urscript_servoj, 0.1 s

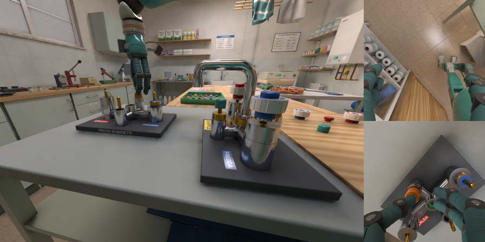R joints 119 58 -97 74 -69 82 43, 592 -211 968, 0 1 -100, -100 8 0, 27, tips 0 -22 144, 12 22 147, -12 22 147. L joints 99 118 -49 124 -56 105 -51, 300 380 1116, 0 0 -100, 0 -100 0, 126, tips 0 75 145, 12 -74 147, -12 -74 147. Torso joints 433. Base. Head -38 20. Camera 175 -57 1011, 74 -58 -34, -62 -79 0
servoj([2.0742, 1.0058, -1.6899, 1.2935, -1.2069, 1.4244, 0.7471]) # right
rq_move(201) # right
set_thumb([0.000, -0.022, 0.144]) # right
set_index([0.012, 0.022, 0.147]) # right
set_middle([-0.012, 0.022, 0.147]) # right
servoj([1.7333, 2.0527, -0.8500, 2.1594, -0.9716, 1.8396, -0.8902]) # left
rq_move(0) # left
set_thumb([0.000, 0.075, 0.145]) # left
set_index([0.012, -0.074, 0.147]) # left
set_middle([-0.012, -0.074, 0.147]) # left
set_torso([0.433])
set_base([0.000, 0.000, 0.0000])
set_head([-0.6646, 0.3488])

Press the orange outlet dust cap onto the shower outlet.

servoj([2.0553, 0.9948, -1.6954, 1.2849, -1.2025, 1.4212, 0.7386]) # right
rq_move(197) # right
set_thumb([0.000, -0.023, 0.146]) # right
set_middle([-0.012, 0.023, 0.147]) # right
servoj([1.7358, 2.0471, -0.8455, 2.1543, -0.9717, 1.8452, -0.8871]) # left
set_base([0.000, 0.000, 0.0001])
set_head([-0.6623, 0.3476])
